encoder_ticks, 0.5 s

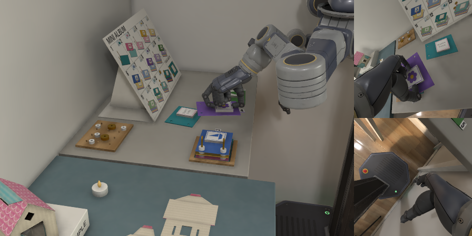R joints 2 -45 -4 143 2 -101 0, 102 -169 762, -65 4 -76, 76 7 -64, 96, tips 15 -12 123, 21 106 124, 4 106 125, -13 107 122, -28 104 102. L joints 65 85 -101 140 41 -87 90, 358 206 888, 0 0 -100, -98 -22 0, 28, tips 16 -18 107, 16 -78 108, 6 -45 63, -10 -42 56, -22 -42 51. Torso joints 508. Base. Camera 273 1249 1401, 19 -87 -46, -98 -21 0
2069,1539,2000,3671,2067,897,2045,96,15,-12,123,21,106,124,4,106,125,-13,107,122,-28,104,102,2791,3015,904,3642,2520,1062,3076,28,16,-18,107,16,-78,108,6,-45,63,-10,-42,56,-22,-42,51,508,0,0,2048

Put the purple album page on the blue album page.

2069,1538,2001,3668,2068,901,2045,96,15,-12,123,21,106,124,4,106,125,-13,107,122,-28,104,102,2691,3009,917,3600,2564,881,3317,13,16,-25,105,17,-69,106,6,-45,63,-10,-42,57,-21,-42,52,510,0,0,2048
